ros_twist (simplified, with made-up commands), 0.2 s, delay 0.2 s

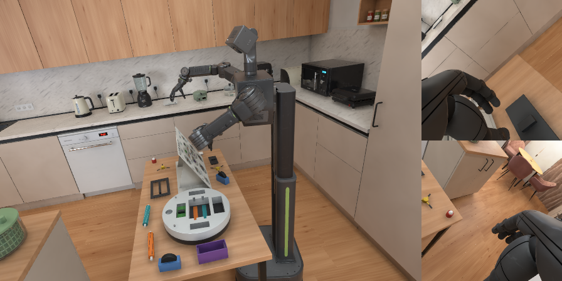R 537 -526 1225, 0 0 -100, 86 51 0, 81, tips 13 -10 103, 18 89 104, 3 90 105, -11 90 102, -24 88 86. L 316 -220 949, -1 -1 -100, -21 98 -1, 27, tips 13 -19 105, 20 -59 105, 5 -59 105, -9 -34 55, -18 -33 50. Base. Camera 186 1238 1661, 8 -91 -41, -99 -4 -11

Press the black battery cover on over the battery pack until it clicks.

right_twist: {linear: {x: 0.000, y: 0.000, z: 0.000}, angular: {x: 0.00, y: 0.00, z: 0.00}}
right_gripper: {position: 0.081}
right_thumb: {thumb_x: 0.000, thumb_y: 0.000, thumb_z: 0.000}
right_index: {index_x: 0.000, index_y: 0.000, index_z: 0.000}
right_middle: {middle_x: 0.000, middle_y: 0.000, middle_z: 0.000}
right_ring: {ring_x: 0.000, ring_y: 0.000, ring_z: 0.000}
right_little: {little_x: 0.000, little_y: 0.000, little_z: 0.000}
left_twist: {linear: {x: -0.004, y: -0.005, z: -0.030}, angular: {x: 0.00, y: 0.00, z: 0.00}}
left_gripper: {position: 0.027}
left_thumb: {thumb_x: 0.000, thumb_y: 0.000, thumb_z: 0.000}
left_index: {index_x: 0.000, index_y: 0.000, index_z: 0.000}
left_middle: {middle_x: 0.000, middle_y: 0.000, middle_z: 0.000}
left_ring: {ring_x: 0.000, ring_y: 0.000, ring_z: 0.000}
left_little: {little_x: 0.000, little_y: 0.000, little_z: 0.000}
cmd_vel: {linear: {x: 0.000, y: 0.000}, angular: {z: 0.00}}
